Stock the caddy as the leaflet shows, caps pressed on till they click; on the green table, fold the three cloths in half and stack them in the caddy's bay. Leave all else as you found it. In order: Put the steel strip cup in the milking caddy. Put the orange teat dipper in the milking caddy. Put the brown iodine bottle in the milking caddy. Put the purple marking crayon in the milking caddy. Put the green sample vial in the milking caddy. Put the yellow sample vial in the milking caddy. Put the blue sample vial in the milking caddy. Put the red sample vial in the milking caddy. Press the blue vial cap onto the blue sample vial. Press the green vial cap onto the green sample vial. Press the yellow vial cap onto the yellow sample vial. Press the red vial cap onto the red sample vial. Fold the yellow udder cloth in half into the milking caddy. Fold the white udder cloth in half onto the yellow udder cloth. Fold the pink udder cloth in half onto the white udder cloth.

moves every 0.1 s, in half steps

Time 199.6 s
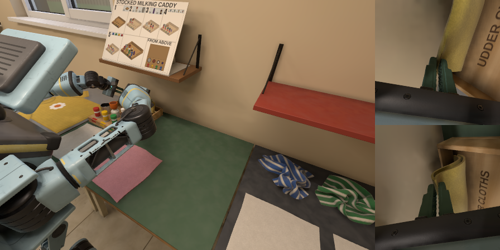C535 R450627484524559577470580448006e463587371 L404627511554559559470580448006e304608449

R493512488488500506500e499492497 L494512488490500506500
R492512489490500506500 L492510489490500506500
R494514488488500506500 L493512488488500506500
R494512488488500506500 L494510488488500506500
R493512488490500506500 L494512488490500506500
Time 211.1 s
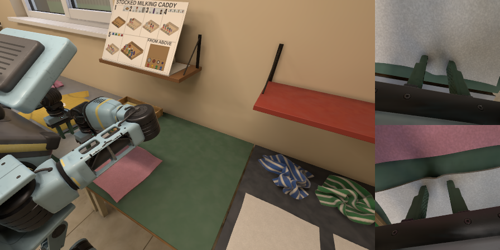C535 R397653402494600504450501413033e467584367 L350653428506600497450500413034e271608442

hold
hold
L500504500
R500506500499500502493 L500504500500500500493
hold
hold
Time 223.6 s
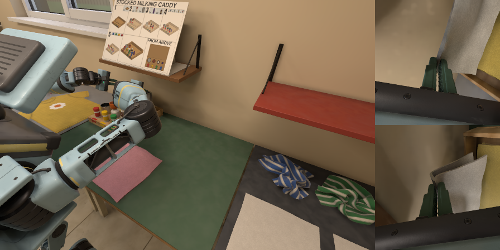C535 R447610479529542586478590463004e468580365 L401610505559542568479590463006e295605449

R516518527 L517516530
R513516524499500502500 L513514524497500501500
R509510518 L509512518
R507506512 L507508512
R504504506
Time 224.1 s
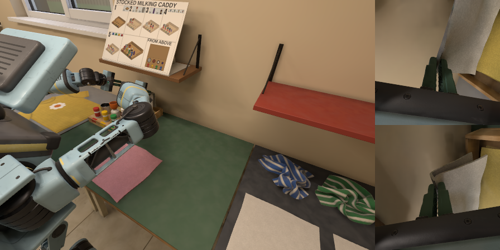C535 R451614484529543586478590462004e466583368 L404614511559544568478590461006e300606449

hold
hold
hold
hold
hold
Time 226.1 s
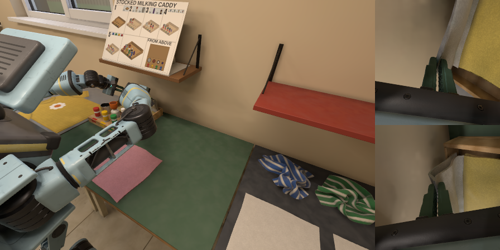C535 R451625484524558578472581449004e464586370 L404625511555558561470581450006e304607449

R491514487488500507500 L492514485486500507500
R492514485488500507500e498492499 L491514487488500507500e500496500
R492516485486500507500 L493514486488500507500e500492500
R492516485486500507500 L493516486488500507500
R492516485487500509500 L491516487488500507500
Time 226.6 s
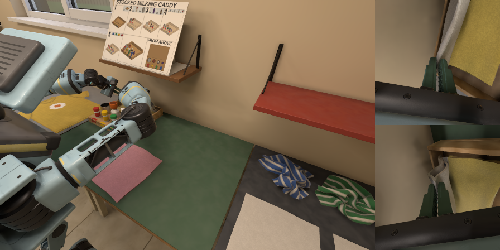C535 R448629480520568571467572440004e463585370 L402629507550568553466573441006e304605449

R492514485487500509500 L491516487488500507500
R493516486486500507500 L493514488488500507500
R493516488486500507500 L493514486488500507500
R493516488488500507500 L493516486486500507500
R493514488488500507500 L493516488486500507500
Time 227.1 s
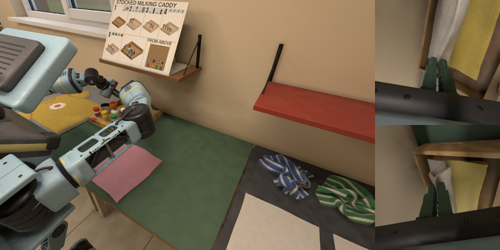C535 R446633477515577562462562432004e463586371 L400633503546577545461563432006e305605449

R494514488488500507500 L493514488488500507500
R493514488488500507500 L494514488488500507500
R493516486486500507500 L494514488488500507500
R493514488486500507500 L493514488488500507500
R493514488488502507500 L493514488488500507500
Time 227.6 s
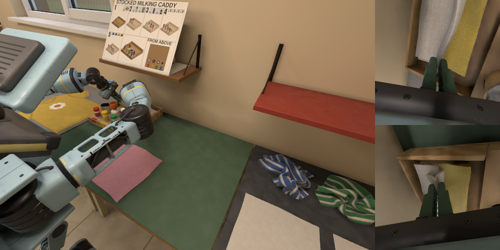C535 R444637473510585552458551425004e462587372 L398637500540584535457552426006e307604449

R493516488488500507500 L493516488488500507500
R494516488487500509500 L494514488488500507500
R494512490488500507500 L494514490488500507500
R494512490486500507500 L494514490488500507500
R496514489486500507500 L495514491488500507500
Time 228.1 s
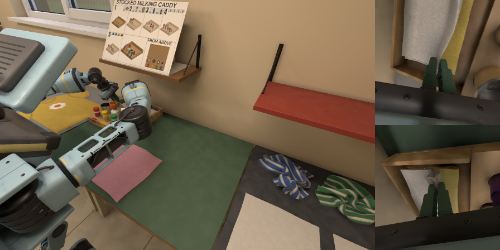C535 R443640471504590543455540420004e460589373 L396640497535590526455541421006e309604449

R496514489488500507500 L495514491488500507500
R495514491488500507500 L495512491488500507500
R494512493488500507500 L494512490488500507495
R494510490488500506500 L495510491488500506500
R497508492491500505500 L496508494491500505500
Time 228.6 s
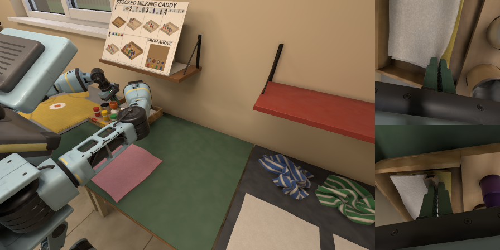C535 R441644468498595532453528416004e457592375 L395644495529595515452528417004e313604449

R498506495494500504500 L497506496494500504500
R499504497 L498504499
R498502499
hold
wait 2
R499496497 L497496496
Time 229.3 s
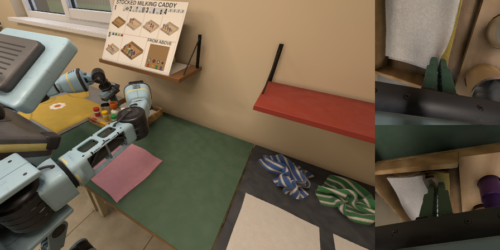C535 R441644468497595531453526416004e456592376 L395644494528595514452526416004e314604449

R496492494500500500522 L496492494500500500522
L498492495
R499498497
L500500500
hold
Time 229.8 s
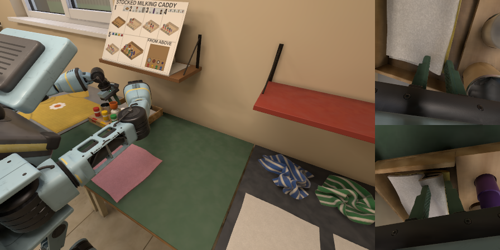C535 R441643467497595531453526416026e457591375 L394643494528595514452526416026e313604449

hold
R500494500504500497500 L500494500505500498500
R502488501510500494500 L500488500509500495500
R502480501516500490500 L500482500515500492500
R502474501520500490500 L502476501521500488500
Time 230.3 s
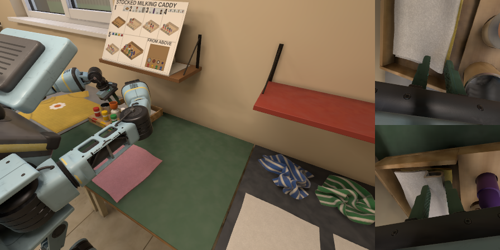C535 R441640467502592539454535418026e460589373 L394640494532592522453535419026e309604449

R500466500524500487500 L499466502524500487500
R500456500527500486500 L500456500525500485500
R498450499524500487500e521464474 L499448497525500485500
R498450499521500488500e515466478 L499450497522500486500
R498458499518500491500e510472485 L498458499518500491500
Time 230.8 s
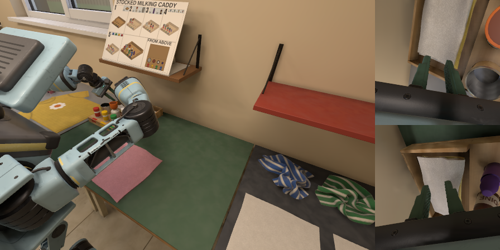C535 R440628467513581558460557429026e466581367 L394628493543580541459558429026e300602449

R499474497512500493500 L498474499512500494500
R500480500 L502480501
hold
L500500500
hold
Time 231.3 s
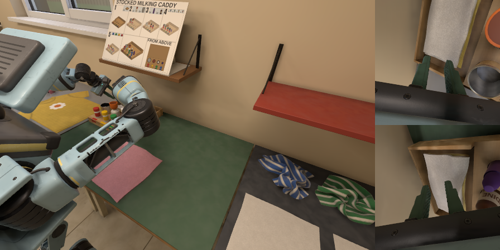C535 R441625467515578561461561431026e467579365 L394625493545578544460561431026e298601449

L500500500501500498500
L500500500
hold
R498500499 L498500499
R495496491 L495498491
R491492482503500499500 L489494481502500501500
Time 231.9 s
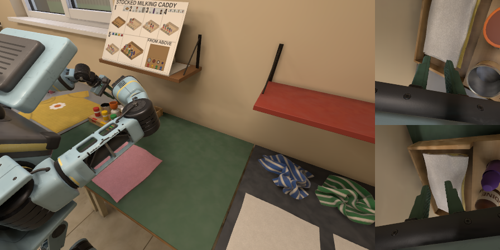C535 R440625466515578561461561431026e467579365 L394625492545578544461562432026e297602449

R485488471 L482488472503500499500
R479486459503500499500 L477484460
R472486447 L472486447
R469488434496502500500 L471486435498500504500
R471492422487502505500 L470492424489500508500
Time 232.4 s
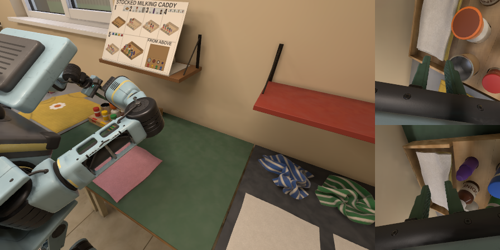C535 R434622453515577562461562432026e471575359 L387622480545577545461562432026e289601448

R473500412478502509500e515478472 L472500414481498513500e492482498
R475504408475502510500e515480472 L475506408477498516500e502480501
R477506409474502512500e515484472 L477506407476500518500
R489506411475502510500e522492468 L488506408479500517500
R506508412476502509505e530500461 L506506412482500516505
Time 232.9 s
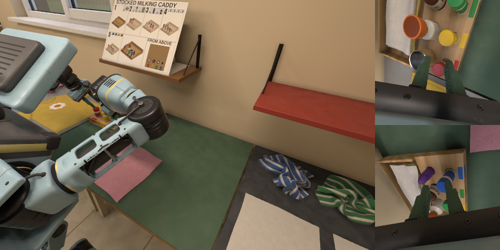C535 R428622430509589544455543422026e477570351 L381622456534589530455544422026e290596448

R527510415479502508500e537506449 L527512415482500514500
R543514419481502507503e542512440 L542514420485500513506
R547514418484502506500e540512435 L548514423488502512500
R547514418484502506503e537512431 L548512421488502512503
R547512420484502506500 L547514420486500511500
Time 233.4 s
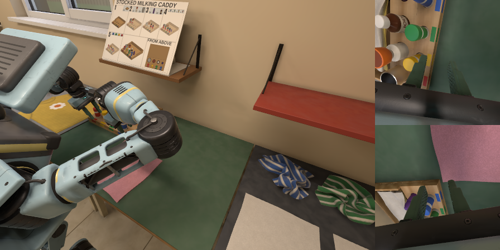C535 R437625407504595530452528417037e487573335 L391625435523596518450528418037e309594449

R547512420481502507504 L547512420487500509504
R547512420481504507500 L546514422487502509500
R547514418484504506503 L546512422488502512503
R547514418484502506500e520520421 L546512422488502512500
R547512420484502506500e514520425 L546514422489502510500
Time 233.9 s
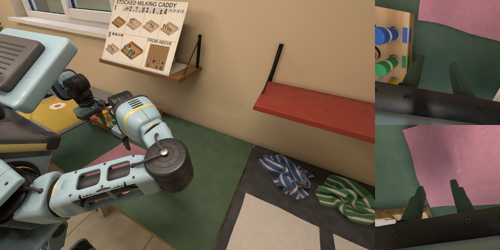C535 R448629387499599517449514415044e494579314 L402628416514599508448514416044e331594445

R540516426485502504500e511524430 L541518428489500508500
R533522436488502503500e506522441 L533524436489500508500
R523528447489502504500 L523528447490500506500
R516530457492500503500 L515530459492500503503
R510528469495500502500 L510526469495500502500
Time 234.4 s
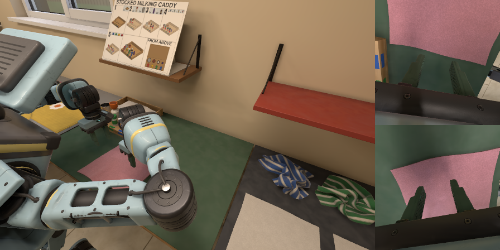C535 R457635368495600505447501415044e496585298 L412635397506600498447502415047e345598439

R508520479496500503500 L506520478
R503510488 L502510490
L502502496498500499500
R499500502 L500500500
hold
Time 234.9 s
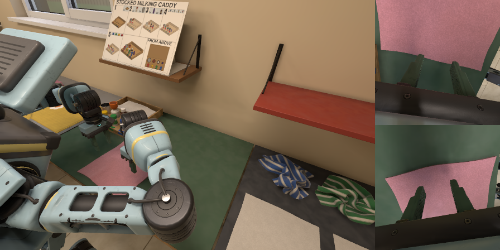C535 R458638365494600503447500415044e496587296 L413638394506600496447500415047e347599438

hold
hold
R500510500 L500508500
R498520499 L502520501
R498532499 L501532503
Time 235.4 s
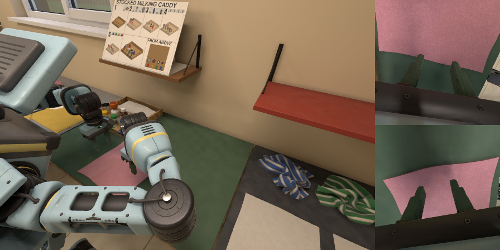C535 R458641366494600503447499415044e496588296 L413641394506600496447500415047e347600438

R498540499 L501540503500502500500
R496544498 L501544503
R496544498500502500500 L501544503
R496536498 L501534503
R498524499 L500524500
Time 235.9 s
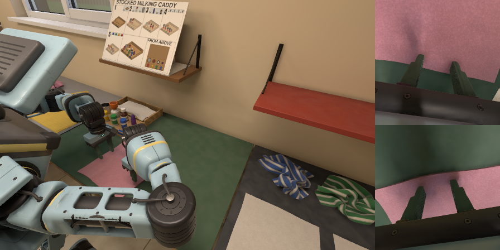C535 R457651365494600503447499416044e496592296 L413651395506600496446500416047e346607438

R500512500 L500512500
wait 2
L500500500
hold
R500502500 L500502500
R498504499 L500506500
R498506499 L500506500
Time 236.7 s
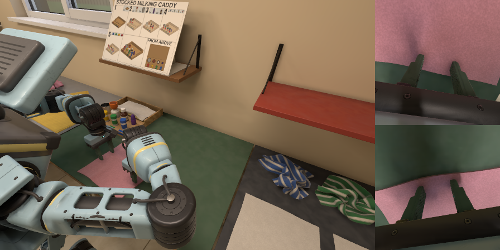C535 R457653365494600503446499416044e497592296 L413653395506600496446500416047e345608438

R500506500 L500506500
R500506500 L500506500500500500497
L502508501
hold
R500506500
hold
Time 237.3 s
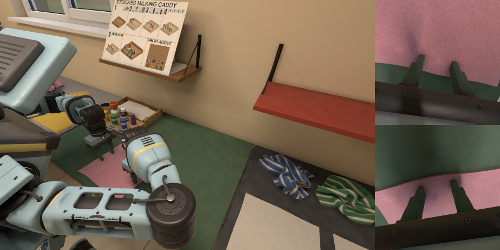C535 R457653365494600504446500416044e497593296 L413654395506600496446500416045e345608438

R500506500500500500495 L500506500500500500494
hold
hold
hold
R500506500499500502493 L502506501500500500494
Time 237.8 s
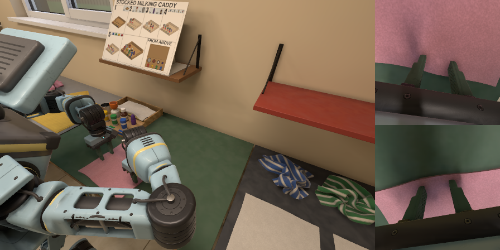C535 R457653365494600504447500416035e497593296 L413654395506600496446500416035e345608438

hold
R500506500500500500493 L500504500500500500493
L500506500
R498504499500500500493 L502506501500500500493
hold
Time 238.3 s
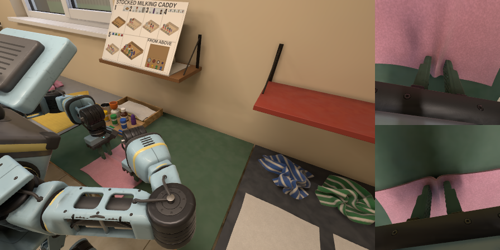C535 R457653365494600504446500416022e497593296 L413654395506600496446500416022e345608438

R500506500499500502494 L500506500500500500494
hold
R500506500500500500493 L500506500500500500493
hold
R500506500499500502496 L501506503501500503496
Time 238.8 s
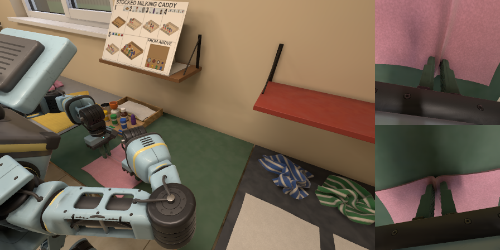C535 R457653365494600504447500415007e497593296 L413654395506600496446500416007e345608438

hold
L500506500500500500500
R500504500
hold
R500506500500500500500
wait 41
R500508500
R500506500
hold
hold
hold
hold
hold
hold
hold
hold
hold
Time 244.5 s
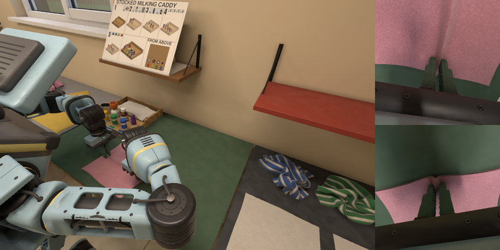C535 R457653365494600504447500415007e497593296 L413653395506600496446500416007e345608438

R500500500 L500500500
R500492500 L500494500
R500482500 L500484500
R500472500 L500472500
R500464500 L500462500
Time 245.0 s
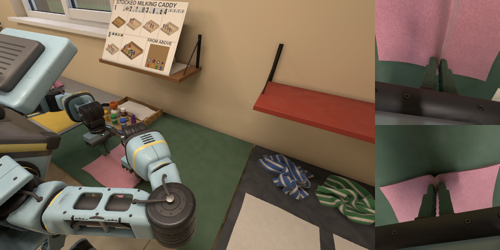C535 R457649365494600504447500415007e496592296 L413649395506600496446500416006e346606438

R500456500 L500456500
R502448501 L500450500498500499500
R500444500501500503500 L502442501
R499438502 L499438502
R498436504502502501500 L497436501501500498500
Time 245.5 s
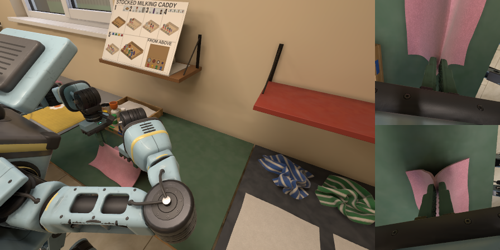C535 R457633365492600505446500416006e496588295 L413634395507600495446500416006e347599438

R492438512505500498500e496470509 L493438510505500494500e481442507
R487440523511498496500 L488442521509500491500e467436513
R481442531515498496500 L482444529510500487500e463448513
R479444534518500495500 L478444532511498485500e460464514
R476450537518498495500e498486532 L475448535511498485500
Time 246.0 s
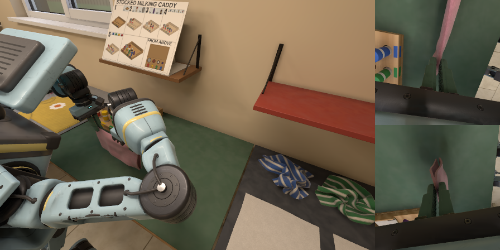C535 R453618373496598517447513416006e495580299 L409618402518598504447513416006e339585441

R471456542518498495500e499490539 L471456537512500488500
R465468545515498496500e495480544 L466466544511500490500
R462474548513498495500e490470549 L461474546511498492500
R457478548513498495500e488474554 L455478547511498492500
R456478550513498495500e488476554 L455478547512498493500
